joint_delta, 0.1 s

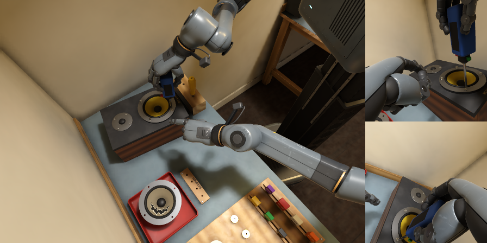R joints 33 29 -45 114 12 -94 61, 561 -62 340, 2 -1 -100, 100 -7 2, 34, tips 19 26 123, 26 75 124, 6 78 124, -15 78 120. L joints 18 53 -57 111 -1 -22 83, 530 56 239, 16 -52 -84, -93 21 -30, 0, tips 35 -78 94, 30 -110 121, 6 -40 65, -13 -38 59. Torso joints 860. Base. Camera 583 409 928, -5 -48 -87, -97 25 -9

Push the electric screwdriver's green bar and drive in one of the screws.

R495501497490503507499485t501528490i498483497m500491498r500496500 L504499498497503500500500t500500500i500499499m500500500r500500500 B500500500
